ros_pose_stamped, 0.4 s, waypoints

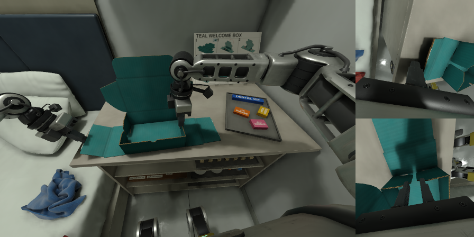R 429 -89 78, 1 0 -100, -100 5 -1, 25. L 448 287 22, -2 -46 -89, -5 -89 46, 0. Base. Head -11 46. Camera 117 -16 415, 68 -14 -72, -20 -98 0
right_pose: {position: {x: 0.4289, y: -0.0892, z: 0.0778}, orientation: {x: -0.689, y: 0.725, z: -0.002, w: 0.006}}
right_gripper: {position: 0.0254}
left_pose: {position: {x: 0.4479, y: 0.2866, z: 0.0221}, orientation: {x: 0.971, y: -0.025, z: -0.007, w: 0.237}}
left_gripper: {position: 0.0000}
base: {forward: 0.0000, left: 0.0000, turn_left: 0.000}
head: {pan: -0.199, tilt: 0.800}

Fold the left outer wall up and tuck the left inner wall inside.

right_pose: {position: {x: 0.4279, y: -0.0917, z: 0.0659}, orientation: {x: -0.691, y: 0.723, z: 0.003, w: -0.002}}
right_gripper: {position: 0.0275}
left_pose: {position: {x: 0.4508, y: 0.2758, z: 0.0371}, orientation: {x: 0.936, y: -0.024, z: -0.009, w: 0.352}}
base: {forward: 0.0000, left: 0.0000, turn_left: -0.001}
head: {pan: -0.184, tilt: 0.795}
